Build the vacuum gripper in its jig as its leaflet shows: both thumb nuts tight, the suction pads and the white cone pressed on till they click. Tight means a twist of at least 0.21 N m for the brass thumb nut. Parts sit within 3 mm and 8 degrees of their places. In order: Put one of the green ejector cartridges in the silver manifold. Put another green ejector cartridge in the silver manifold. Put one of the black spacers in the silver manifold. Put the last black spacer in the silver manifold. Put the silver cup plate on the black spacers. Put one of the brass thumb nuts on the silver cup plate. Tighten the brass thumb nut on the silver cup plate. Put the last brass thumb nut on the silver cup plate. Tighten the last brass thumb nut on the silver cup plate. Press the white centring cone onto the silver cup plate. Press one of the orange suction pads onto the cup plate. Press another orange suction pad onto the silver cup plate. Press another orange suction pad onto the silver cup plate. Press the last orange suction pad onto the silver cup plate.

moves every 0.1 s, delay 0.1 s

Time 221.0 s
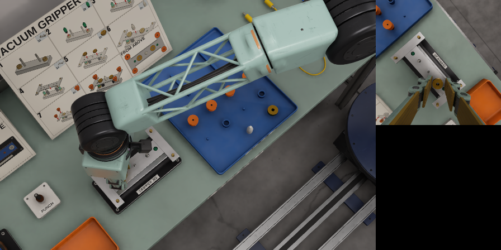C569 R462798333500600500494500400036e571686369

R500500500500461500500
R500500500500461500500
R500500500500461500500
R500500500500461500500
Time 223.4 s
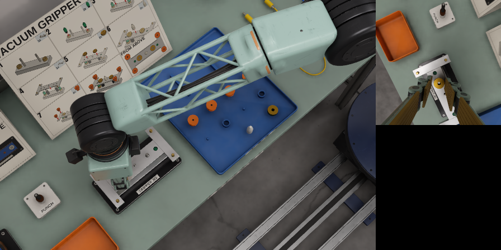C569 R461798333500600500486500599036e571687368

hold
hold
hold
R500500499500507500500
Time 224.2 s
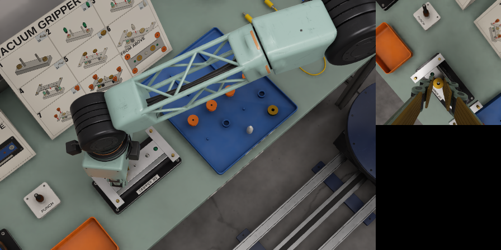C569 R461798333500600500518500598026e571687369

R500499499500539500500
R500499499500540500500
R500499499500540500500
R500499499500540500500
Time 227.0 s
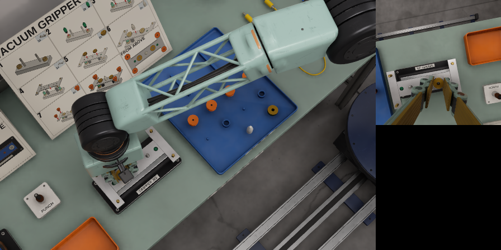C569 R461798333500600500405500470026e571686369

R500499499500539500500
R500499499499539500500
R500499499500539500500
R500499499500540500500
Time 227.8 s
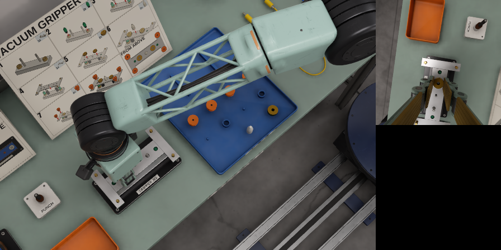C569 R461798333500600500439500579026e571687369

hold
hold
R500499499500500500510
hold
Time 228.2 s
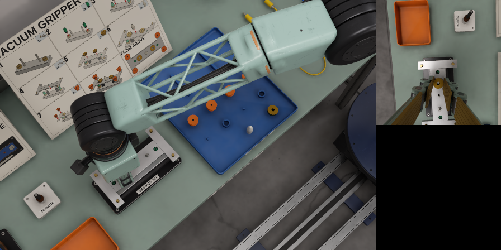C569 R461798333500600500451500587026e571687369

hold
hold
R500500500500499500500
R500500500500493500500
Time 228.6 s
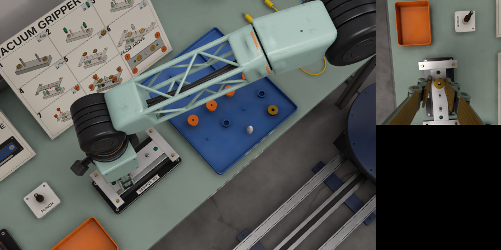C569 R461798333500600500451500587036e571687368

R500501500499485500500
R500501500499474500500
R500500500500465500500
R500500500500461500500
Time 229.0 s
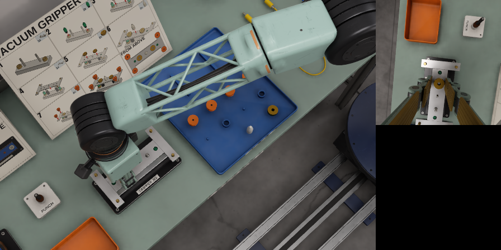C569 R461798333500600500432500573036e571687369

R500500500500461500500
R500500500500461500500
R500500500500460500500
R500501500500461500500
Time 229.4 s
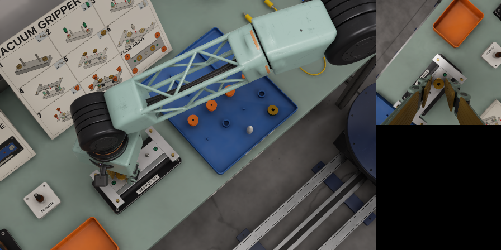C569 R461798333500600500402500521036e571687369

R500500500500461500500
R500500500500461500500
R500500500500461500500
R500500500500461500500
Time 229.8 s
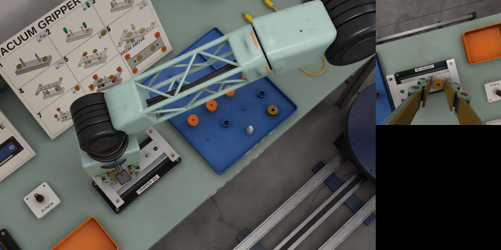C569 R461798333500600500408500462036e571687369

R500500500500461500500
R500500500500461500500
R500500500500461500500
R500500500500461500500
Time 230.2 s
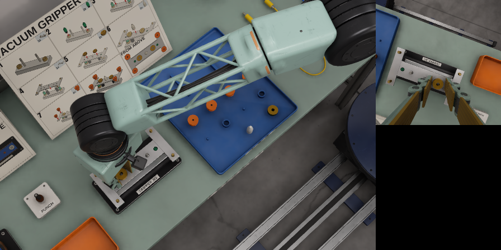C569 R461798333500600500446500416036e571687368

R500500500500461500500
R500500500500461500500
R500500500500461500500
R500500500500461500500
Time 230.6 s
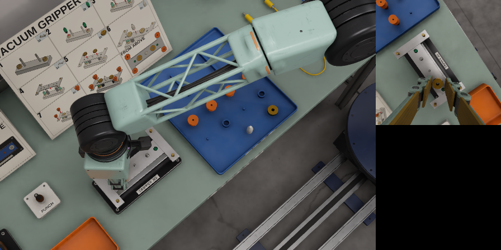C569 R461798333500600500504500400036e571687368

R500500500500461500500
R500500500500461500500
R500500500500461500500
R500500500500461500500
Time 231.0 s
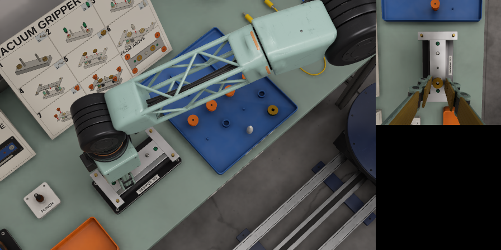C569 R461798333500600500560500420036e571687368

R500500500500461500500
R500500500500461500500
R500500500500461500500
R500500500500461500500
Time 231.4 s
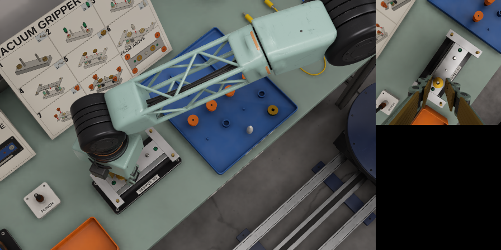C569 R461798333500600500595500469036e571687368

R500500500500460500500
R500500500500461500500
R500500500500461500500
R500500500500461500500
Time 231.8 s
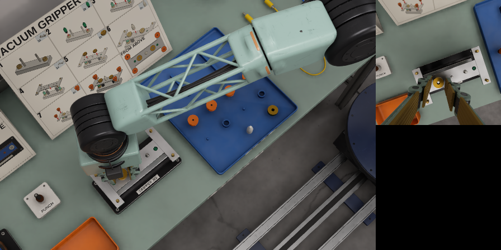C569 R461798333500600500596500529036e571687368

R500500500499461500500
R500500500499461500500
R500500501500461500500
R500500500500461500500
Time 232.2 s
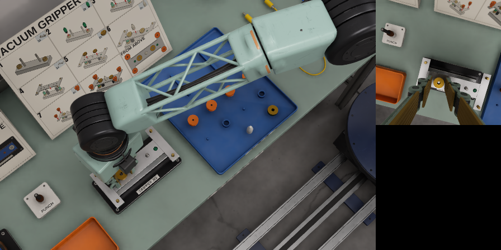C569 R461798333500600500562500579036e571687369

R500500500500461500500
R500500500500461500500
R500500500500465500500
R500500500500479500500
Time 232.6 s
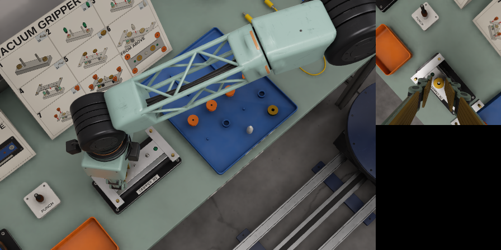C569 R461798333501600500506500600036e571687369

hold
hold
R500499500500501500478
hold
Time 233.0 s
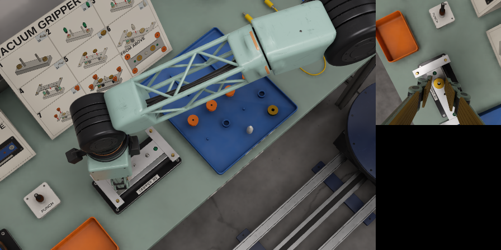C569 R461798333501600500487500599036e570687369

R500500500
hold
hold
hold
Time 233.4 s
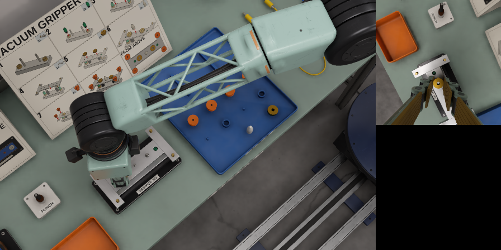C569 R461798333500600500487500599027e571687369

R500500499500504500500
R500500499500518500500
R500500499500533500500
R500500499500539500500
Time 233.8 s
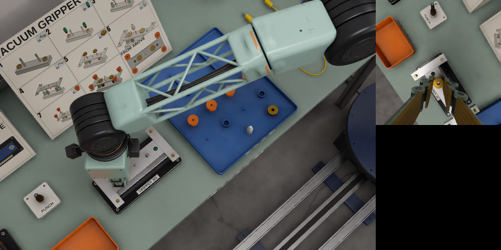C569 R461798333501600500506500600026e571687369

R500500499500539500500
R500500499500539500500
R500500499500540500500
R500500499500540500500
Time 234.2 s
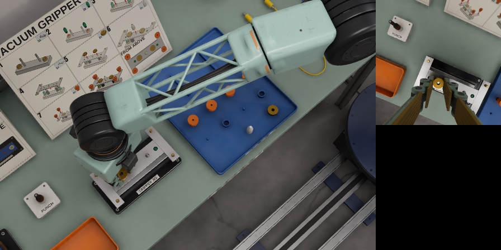C569 R461798333500600500562500579026e570687369

R501500499500539500500
R501500499500539500500
R501500499500540500500
R501500499500540500500
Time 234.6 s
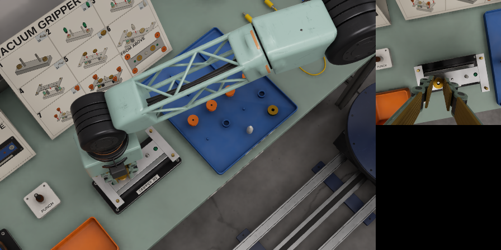C569 R461798333500600500595500530026e571687369

R501500499500540500500
R501500499500539500500
R501500499499539499500
R501500499499540499500
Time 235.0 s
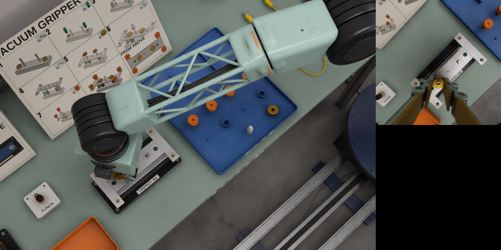C569 R461798333500600501596501471026e571686368

R501500500500540499500
R501500499500539500500
R501500499500540500500
R501500499499540500500
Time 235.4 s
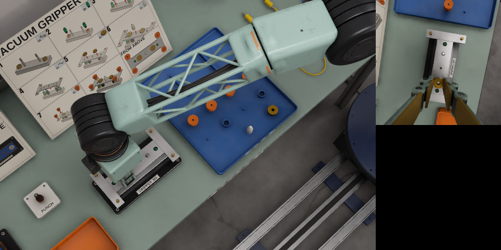C569 R461798333499600501562501421026e571686368

R501500499499539499500
R501500499499539499500
R501500499500540499500
R501500499499540500500
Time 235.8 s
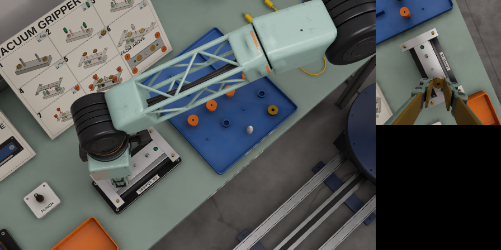C569 R461798333500600500506500400026e571686369

R501500499499539500500
R501500499499540500500
R501500499500540499500
R501500499500540499500
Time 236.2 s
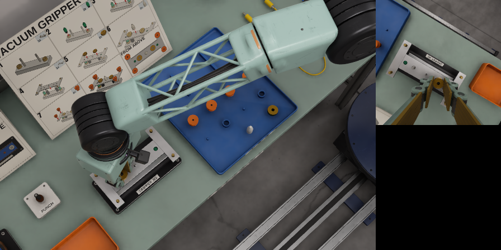C569 R461798333500600500448500415026e571686369

R500500499499539500500
R500500499499539500500
R500500499500540500500
R501500499500540500500
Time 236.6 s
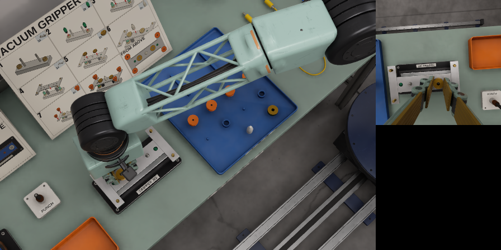C569 R461798333500600500409500459026e571687369

R501500499500540500500
R501500499499539500500
R501500499499539500500
R501500499500539499500
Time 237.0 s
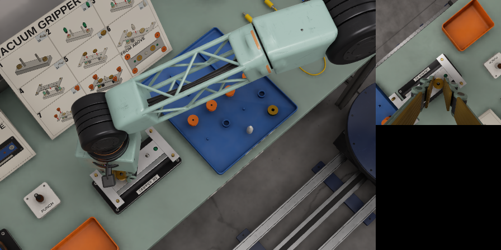C569 R461798333500600500402500518026e571686369

R501500499500540499500
R501500499500540500500
R501500499499540500500
R501500499499535499500
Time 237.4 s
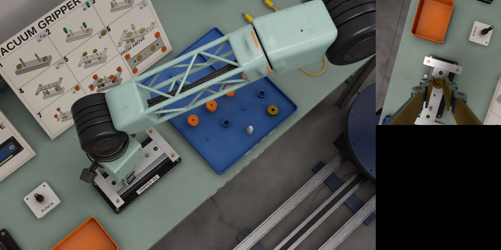C569 R461798333500600501430499571026e571687368

R501500499499521499500
R501499499
R501499499500501500500
hold
